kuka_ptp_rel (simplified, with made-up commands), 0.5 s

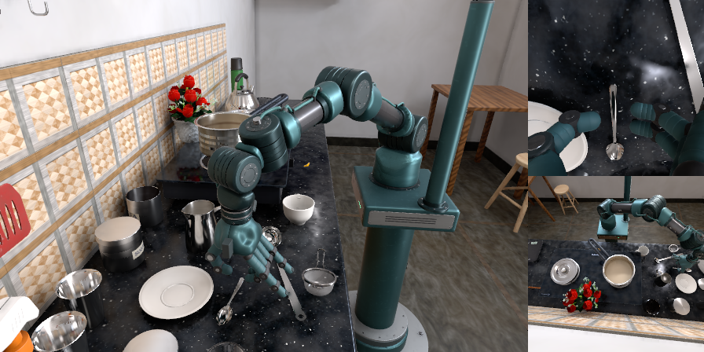R joints -53 59 51 -1 70 -118, 476 606 32, -1 0 -100, -99 13 1, 31, tips 0 -26 129, 35 100 131, 12 23 131, -12 23 131, -35 100 131. Camera 361 1170 545, 10 -89 -44, -99 -11 0

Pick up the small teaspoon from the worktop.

PTP_REL {A1 0.66, A2 1.05, A3 -0.22, A4 -2.76, A5 -0.55, A6 1.91}
GRIP(21.4)
SET_thumb({thumb_x 0.0, thumb_y 2.9, thumb_z -0.5})
SET_middle({middle_x 0.0, middle_y -3.3, middle_z -0.6})
SET_ring({ring_x 0.0, ring_y -3.3, ring_z -0.6})
